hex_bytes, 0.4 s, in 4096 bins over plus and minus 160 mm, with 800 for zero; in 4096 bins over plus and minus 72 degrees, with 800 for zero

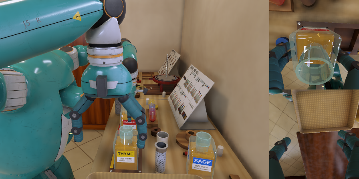R -49 213 321, 0 100 0, 100 0 -6, 107, tips 0 -63 145, 12 61 147, -12 61 147. L -21 416 822, 0 100 -1, -4 -1 -100, 86, tips 0 53 146, 12 -51 147, -12 -51 147. Base. Camera 544, 0 34 94, 100 0 0

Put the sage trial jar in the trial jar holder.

B49B638F380480083F25B8008008008008008008008008007FB80564E8008008002E1800857801800799800800799800800800800
